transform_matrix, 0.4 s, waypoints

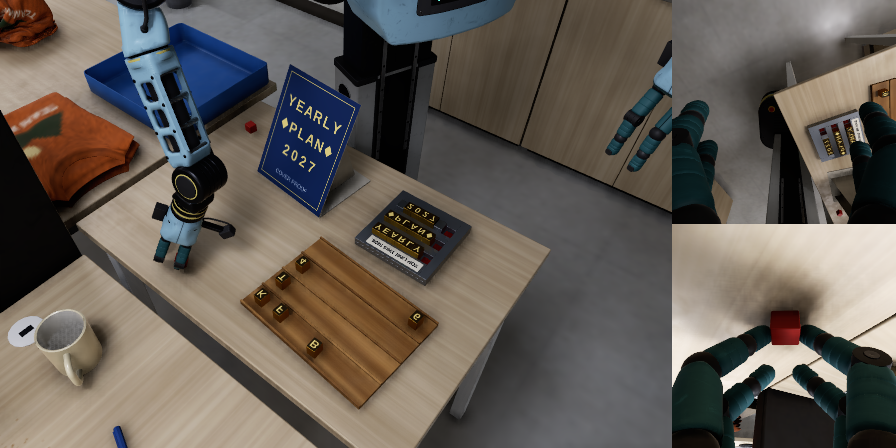R 92 -596 29, -22 -36 -91, 86 -51 0, 18, tips 18 -16 131, 19 18 132, -19 15 131, -19 -16 131. L 510 38 361, 0 0 -100, 0 -100 0, 112, tips 19 66 131, 19 -66 131, -19 -66 131, -19 66 131. Base. Camera 811 -626 836, -59 32 -75, 47 88 0
right matrix: 0.463 0.860 -0.216 0.092 0.779 -0.511 -0.363 -0.596 -0.423 0.000 -0.906 0.029; gripper: 0.018; thumb: 0.018 -0.016 0.131; index: 0.019 0.018 0.132; middle: -0.019 0.015 0.131; ring: -0.019 -0.016 0.131
left matrix: 1.000 0.000 -0.002 0.510 0.000 -1.000 0.002 0.038 -0.002 -0.002 -1.000 0.361; gripper: 0.112; thumb: 0.019 0.066 0.131; index: 0.019 -0.066 0.131; middle: -0.019 -0.066 0.131; ring: -0.019 0.066 0.131
base: 0.000 0.000 0.000

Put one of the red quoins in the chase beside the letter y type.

right matrix: 0.458 0.863 -0.212 0.092 0.781 -0.505 -0.368 -0.595 -0.424 0.003 -0.905 0.036; gripper: 0.001; thumb: 0.018 -0.002 0.125; index: 0.019 -0.004 0.122; middle: -0.019 -0.001 0.124; ring: -0.019 0.001 0.124
left matrix: 1.000 0.000 -0.001 0.511 0.000 -1.000 0.001 0.038 -0.001 -0.001 -1.000 0.360
base: 0.000 0.000 0.001
